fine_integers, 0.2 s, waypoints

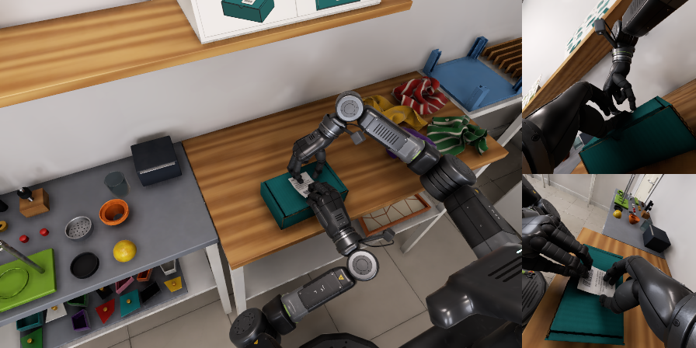R 560 -58 84, -23 5 -97, 23 97 0, 27, tips 15 26 124, 24 68 125, 6 68 125, -10 40 66, -22 39 60. L 498 -43 99, 87 3 -50, -50 -1 -87, 8, tips 15 -33 123, 23 -57 124, 6 -56 125, -10 -43 56, -22 -41 51. Base. Camera 135 305 833, 53 -27 -81, -44 -90 1
56002,-5820,8416,-3293,-28810,-381,2724,1482,2560,12400,2388,6813,12547,597,6756,12484,-960,4044,6567,-2157,3883,5954,49771,-4303,9905,-16035,15556,-8970,843,1512,-3286,12272,2334,-5662,12420,616,-5596,12478,-960,-4255,5622,-2189,-4143,5089,0,0,0

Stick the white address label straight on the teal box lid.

56025,-5868,7472,-3328,-28693,-289,3393,1496,2546,12401,2401,6785,12520,619,8150,12986,-992,3994,6544,-2116,3979,5853,49526,-4280,9914,-16124,15450,-8915,1274,1517,-3262,12376,2334,-6140,12541,615,-5925,12482,-953,-4086,6373,-2200,-4080,5620,24,68,10
